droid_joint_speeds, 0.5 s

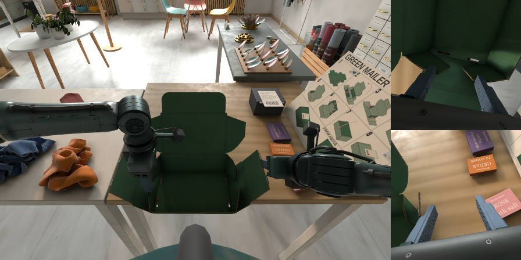R joints 68 64 -93 135 25 -73 84, 433 -222 104, 67 0 -75, -1 -100 0, 66. L joints 84 37 -98 110 81 -81 -16, 410 120 83, 1 0 -100, -100 0 -1, 67. Torso joints 416. Base. Head 0 43. Camera 111 0 529, 73 0 -68, 0 -100 0

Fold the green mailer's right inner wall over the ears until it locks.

[-0.01, -0.21, 0.06, 0.00, 0.03, -0.15, 0.10, 0.40, -0.04, -0.06, -0.02, -0.04, -0.04, 0.02, 0.04, 0.75, 0.000, 0.000, 0.000, 0.000, 0.00, 0.00]
